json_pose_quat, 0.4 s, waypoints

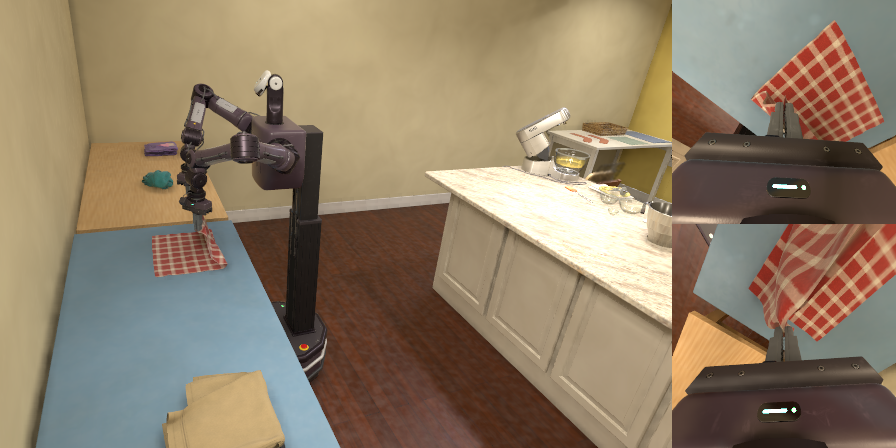R 408 -129 997, 1 1 -100, 73 69 1, 3. L 416 189 996, 1 0 -100, 69 -72 1, 2. Base. Camera 615 1943 1846, -38 -82 -42, -92 38 8
{"right": {"position": [0.408, -0.129, 0.997], "rotation": [0.004, 0.395, 0.919, 0.006], "gripper": 0.003}, "left": {"position": [0.416, 0.189, 0.996], "rotation": [0.003, 0.928, 0.372, 0.003], "gripper": 0.002}, "base": [0.000, 0.000, 0.000]}

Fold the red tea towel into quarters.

{"right": {"position": [0.455, -0.132, 0.957], "rotation": [0.001, 0.400, 0.917, -0.002], "gripper": 0.005}, "left": {"position": [0.465, 0.188, 0.956], "rotation": [0.000, 0.930, 0.368, 0.004], "gripper": 0.000}}
